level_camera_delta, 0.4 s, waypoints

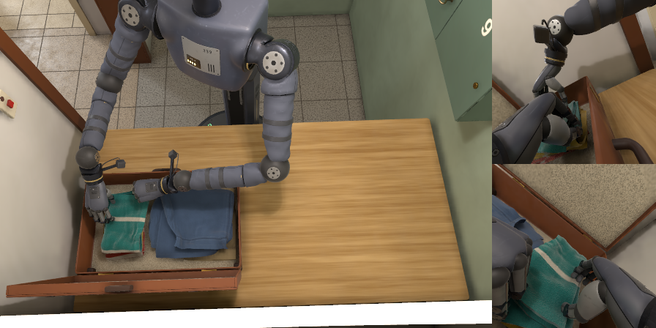R -503 1312 324, 5 99 -14, 7 -14 -99, 50, tips 15 15 124, 21 79 125, 4 79 125, -13 80 121, -28 82 109. L -419 1330 400, -48 87 5, 86 47 20, 0, tips 16 -37 125, 18 -51 126, 6 -45 63, -10 -43 56, -22 -42 51. Base. Camera 1402, -2 94 35, 100 2 0

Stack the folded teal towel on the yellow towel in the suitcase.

R499501501492500500499t500499500i500500500m500500500r500500500l500500500 L500500500t501478492i502518492m500500500r500500500l500500500 B500500500
